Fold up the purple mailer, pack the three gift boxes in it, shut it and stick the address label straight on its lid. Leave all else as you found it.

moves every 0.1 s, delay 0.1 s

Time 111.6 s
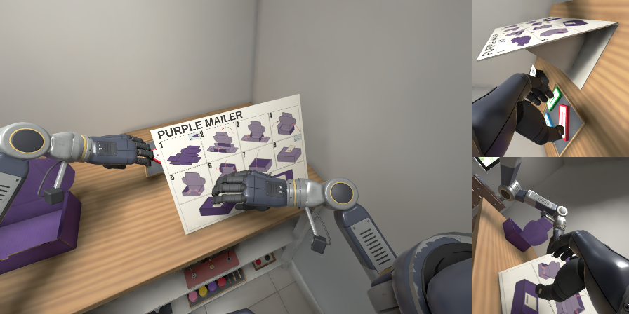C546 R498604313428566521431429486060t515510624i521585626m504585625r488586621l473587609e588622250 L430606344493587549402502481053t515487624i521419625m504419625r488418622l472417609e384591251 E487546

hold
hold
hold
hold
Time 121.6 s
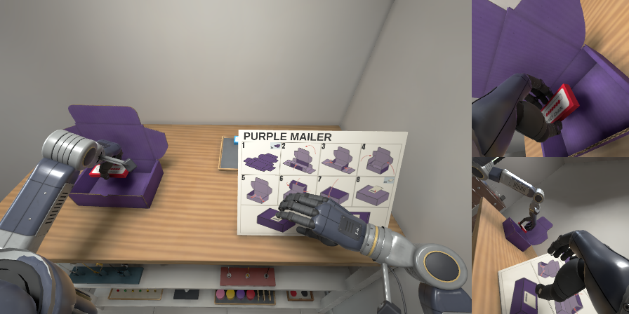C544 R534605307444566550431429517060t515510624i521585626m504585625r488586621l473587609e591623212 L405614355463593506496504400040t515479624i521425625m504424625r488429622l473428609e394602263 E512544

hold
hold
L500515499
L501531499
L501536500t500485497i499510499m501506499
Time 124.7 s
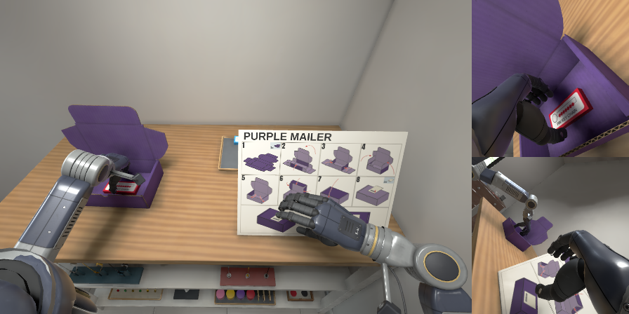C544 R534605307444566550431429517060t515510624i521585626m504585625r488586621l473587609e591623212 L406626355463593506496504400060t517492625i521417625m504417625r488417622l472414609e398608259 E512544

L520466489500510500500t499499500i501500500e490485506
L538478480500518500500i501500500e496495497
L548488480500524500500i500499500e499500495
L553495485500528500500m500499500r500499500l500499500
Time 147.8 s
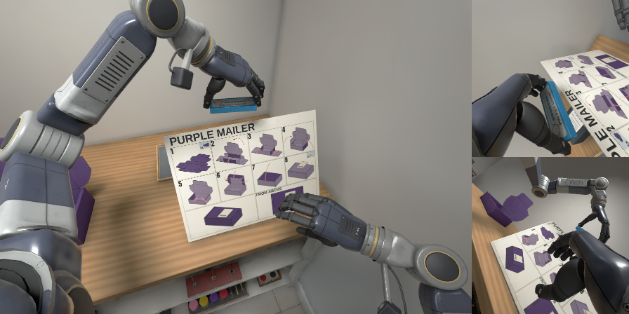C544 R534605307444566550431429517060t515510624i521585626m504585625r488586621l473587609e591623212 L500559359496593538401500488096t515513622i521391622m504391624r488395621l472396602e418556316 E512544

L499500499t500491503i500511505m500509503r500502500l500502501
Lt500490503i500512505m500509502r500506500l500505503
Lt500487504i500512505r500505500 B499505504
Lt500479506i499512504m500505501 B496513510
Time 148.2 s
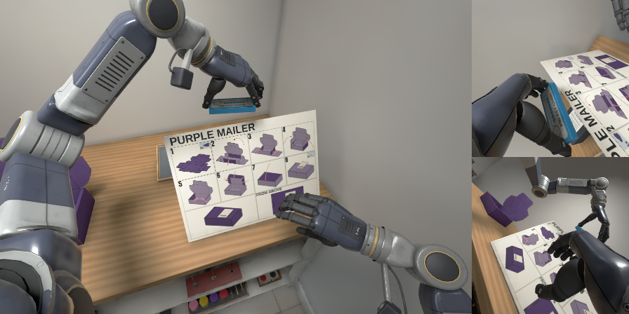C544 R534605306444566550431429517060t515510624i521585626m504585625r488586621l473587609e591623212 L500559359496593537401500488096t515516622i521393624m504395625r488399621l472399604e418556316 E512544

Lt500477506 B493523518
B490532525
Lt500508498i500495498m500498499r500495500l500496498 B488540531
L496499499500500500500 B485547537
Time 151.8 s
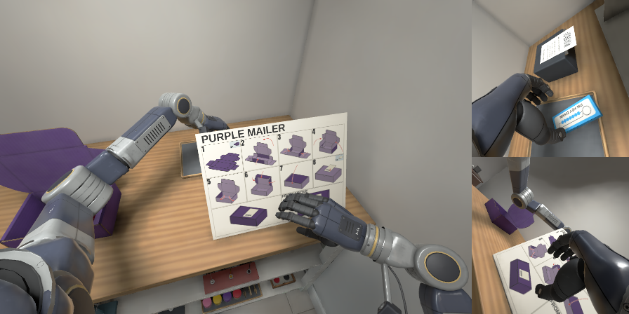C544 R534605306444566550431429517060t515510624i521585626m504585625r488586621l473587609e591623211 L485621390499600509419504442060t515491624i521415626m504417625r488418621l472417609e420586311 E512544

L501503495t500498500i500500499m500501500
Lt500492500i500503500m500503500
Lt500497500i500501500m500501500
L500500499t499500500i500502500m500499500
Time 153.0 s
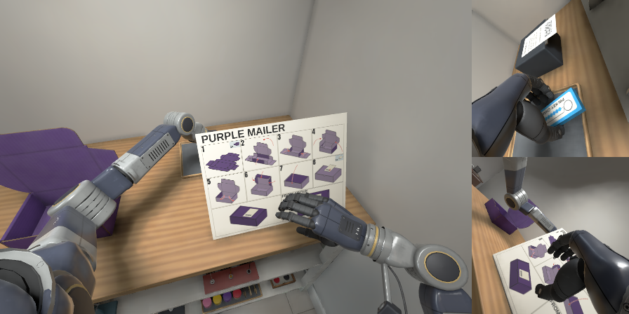C544 R534605306444566550431429517060t515510624i521585626m504585625r488586621l473587609e591623212 L486634388498600510417504444052t515487624i521420625m504419625r488419621l472417609e421593308 E512544

L500504499
hold
hold
Lt500496500i500504500m500504500r500504500l500504500
Li500502500m500501500
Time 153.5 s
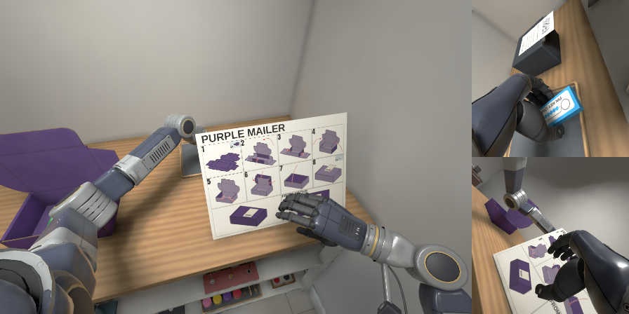C544 R534605306444566550431429517060t515510624i521585626m504585625r488586621l473587609e591623212 L486635388498600510417504444051t515486624i521420625m504420625r488420621l472418609e421594307 E512544

Lt500489499i500505500m500503500
Lt501482497i500509499m500505499
Lt501479495i500512498m500507498r500505500l500505500
Lr500503500
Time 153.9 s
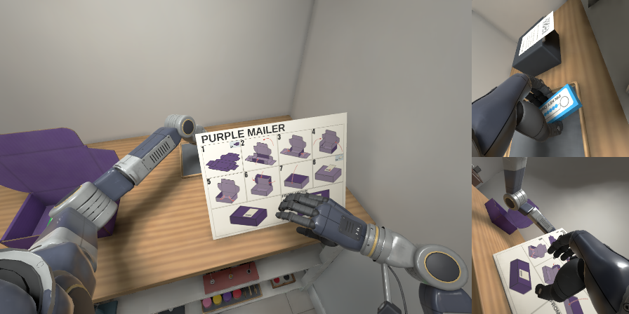C544 R534605306444566550431429517060t515510624i521585626m504585625r488586621l473587609e591623212 L486635388498600510417504444041t516479624i521424625m504423625r488423621l472422609e421594307 E512544

Lt501481496i499513498m500508499r500503500l500506500
Lr500504499
Lm500507499
hold
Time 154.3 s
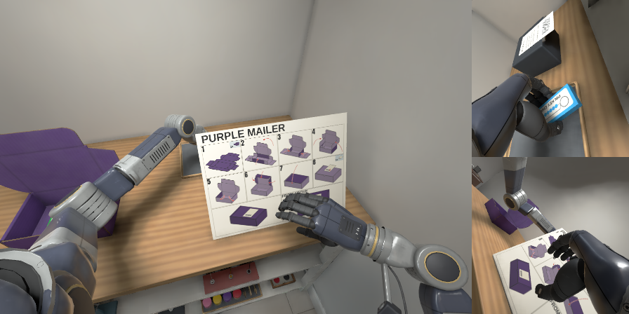C544 R534605306444566550431429517060t515510624i521585626m504585625r488586621l473587609e591623212 L486635388498600510417504444039t516479624i521425625m504425625r488425621l472428609e421594307 E512544

hold
L499493499e498495502
L499486499e497492503
L500480499e498491504
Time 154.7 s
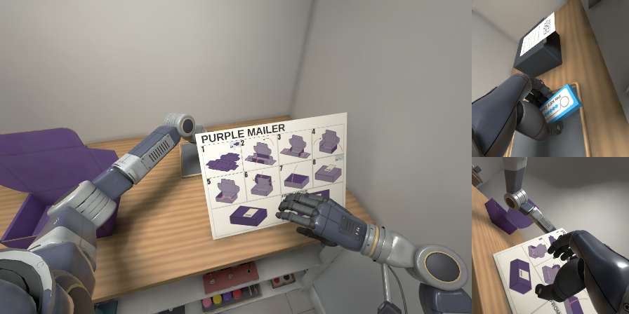C544 R534605306444566550431429517060t515510624i521585626m504585625r488586621l473587609e591623212 L486633388498600510417504444039t516480624i521425625m504425625r487425621l472428609e421594307 E512544

L498478500t500480495r500502500e497489504
L486480502500501500500
L472482502
L462482493
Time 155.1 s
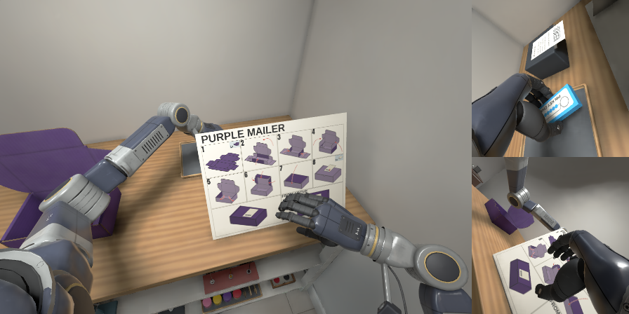C544 R534605306444566550431429517060t515510624i521585626m504585625r488586621l473587609e591623212 L482625389498600510417504445039t516479624i521425625m504425625r487425621l472428609e418590309 E512544

L458480480500499500500
L463479465501496500500e467504471
L473478453501493501500e466505465
L483482444501490502500e471508463
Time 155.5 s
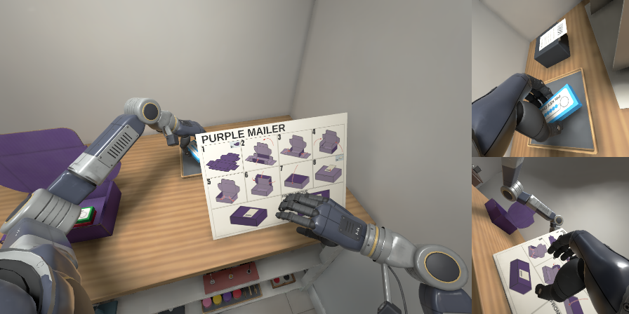C544 R534605306444566550431429517060t515510624i521585626m504585625r488586621l473587609e591623211 L466616378498599511419505441039t516479624i521425625m504425625r487425621l472428609e407590299 E512544

L489486441501486502500e477510462
L493490444501481502500
L496492449502479503500
R500500499 L499492457502481503500
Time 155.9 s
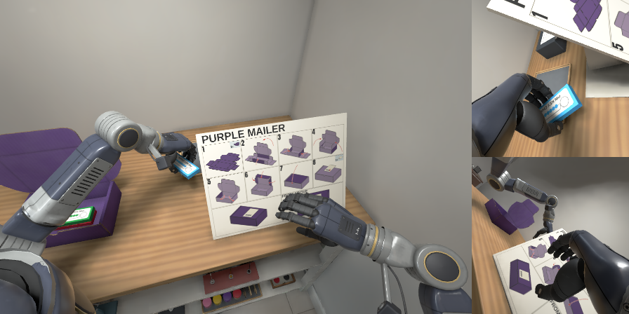C544 R534605307444566550431429517060t515510624i521585626m504585625r488586621l473587609e591623212 L461611355492599513435505424039t516479624i521425625m504425625r487425621l472428609e397595283 E512544

L501491468501485502500t499480495
L502494482500492501500
hold
hold
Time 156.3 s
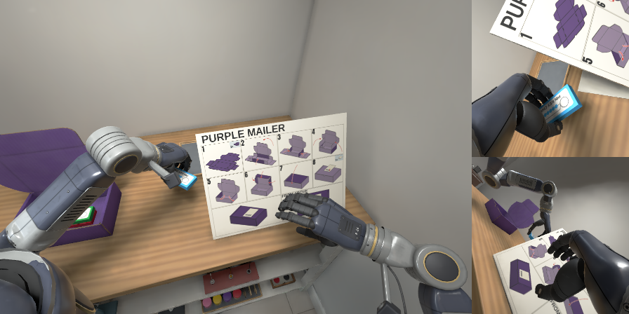C544 R534605307444566550431429517060t515510624i521585626m504585625r488586621l473587609e591623212 L460608344487598513449505414039t515479624i521425625m504425625r487425621l472428609e395596278 E512544

hold
hold
hold
B500502502
B498509508
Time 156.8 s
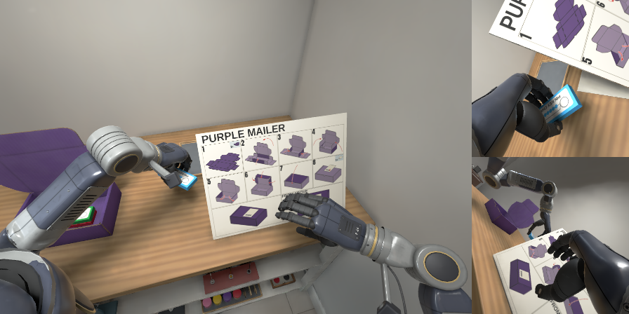C544 R534605307444566550431429517060t515510624i521585626m504585625r488586621l473587609e591623212 L460608344487598513449505414039t515479624i521425625m504425625r487425621l472428609e395596279 E512544

B494519516
B491530524
B488540531
B485547538
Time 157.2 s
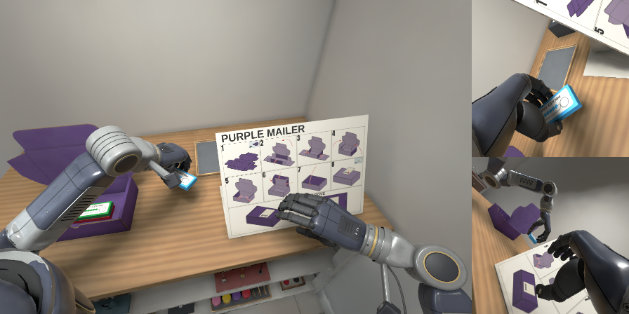C544 R533605306443566550432429517060t515510624i521585626m504585625r488586621l473587609e592623211 L460608343487598513449504414039t515479624i521425625m504425625r487425621l472428609e397596280 E512544

B483553543
B482558547
B480561550
B479563551
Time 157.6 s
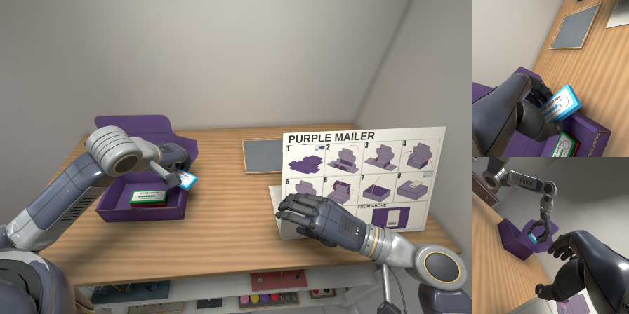C544 R534605306444566550432429517060t515510624i521585626m504585625r488586621l473587609e594623210 L460608343487598513449504414039t515479624i521425625m504425625r487425621l472428609e399596281 E512544

L499499498 B479563551
B480561550
B481558548
B483553543
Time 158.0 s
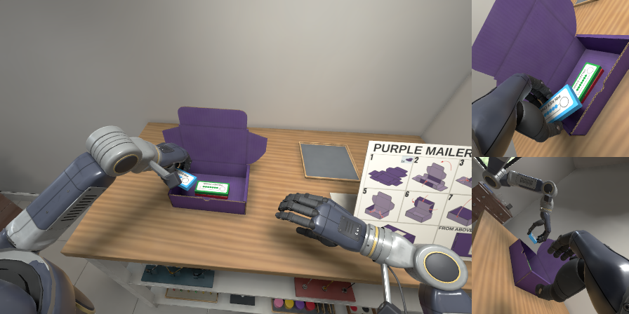C544 R534605306444566550431429517060t515510624i521585626m504585625r488586621l473587609e595623210 L461608343488598513449505414039t515479624i521425625m504425625r487425621l472428609e400596280 E512544

B486546537
B489538531
B491529524
B494520516
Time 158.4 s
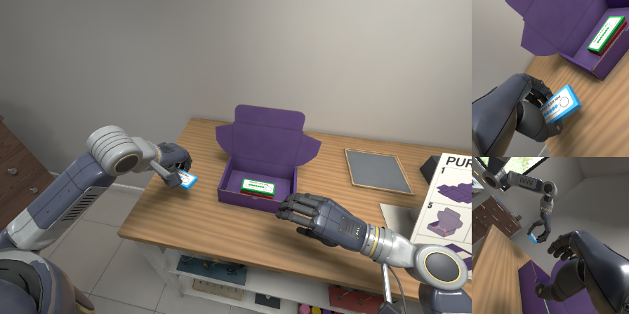C544 R534605307444566550431429517060t515510624i521585626m504585625r488586621l473587609e594623211 L461608344488598513449505414039t515479624i521425625m504425625r487425621l472428609e399596280 E512544

B497510508
hold
hold
hold
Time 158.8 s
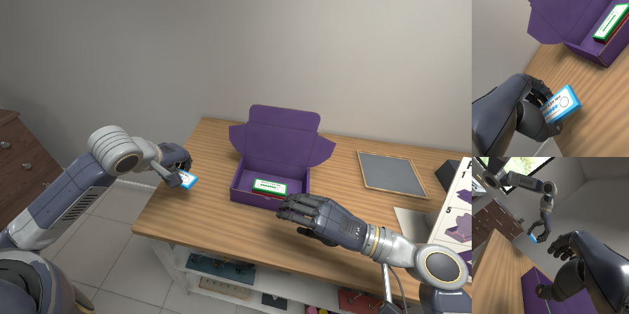C544 R534605307444566550431429517060t515510624i521585626m504585625r488586621l473587609e591623212 L461608344487598513449505414039t515479624i521425625m504425625r487425621l472428609e396596279 E512544

hold
hold
hold
hold
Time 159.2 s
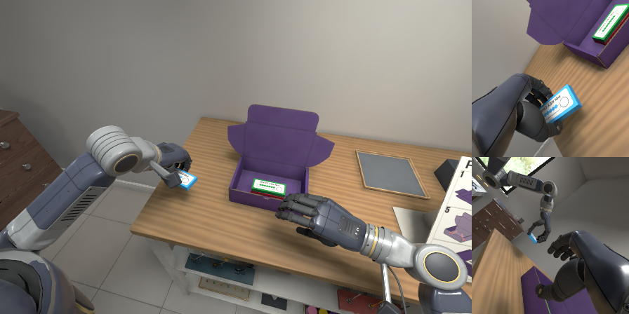C544 R534605307444566550431429517060t515510624i521585626m504585625r488586621l473587609e591623212 L461608344487598513449505414039t515479624i521425625m504425625r487425621l472428609e395596279 E512544

hold
L512499501500499500500
L525499502500497500500
L536499504500496500500
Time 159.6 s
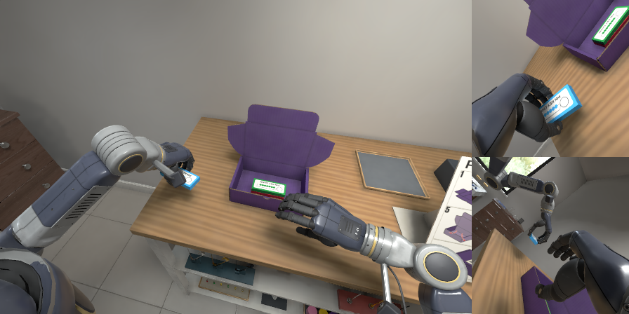C544 R534605307444566550431429517060t515510624i521585626m504585625r488586621l473587609e591623212 L464608344487598512450505413039t515479624i521425625m504425625r487425621l472428609e396596281 E512544

L543499505500495500500
L549499505500495500500e533488546
L553499505501495500500
L555499506501495500500
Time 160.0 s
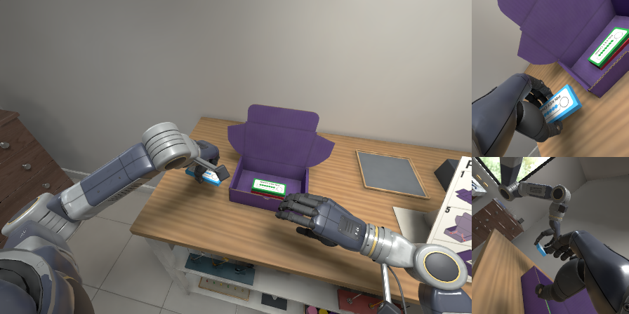C544 R534605307444566550431429517060t515510624i521585626m504585625r488586621l473587609e591623212 L483608347486598511457504410039t515479624i521425625m504425625r487425621l472428609e407592298 E512544

L555500506500494500500
L555502506500494500500e553489530
L555504505501494500500e553489524
L552506505501494500500e552491517
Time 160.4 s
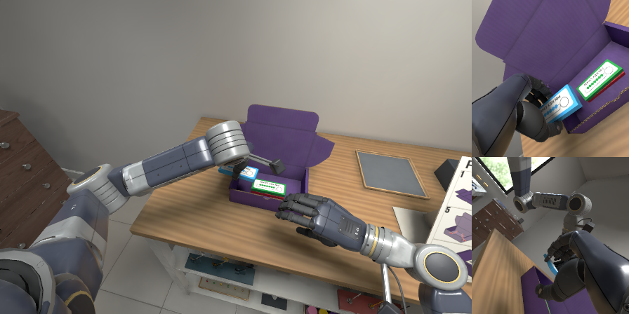C544 R534605306444566550431429517060t515510624i521585626m504585625r488586621l473587609e591623212 L507609350485598510465504406039t515479624i521425625m504425625r487425621l472428609e429588315 E512544

L548508505500494500500e549494511
L540510505500495499500e540497505
L531511504501497499500e530498502
L516507502501498500500e516500500
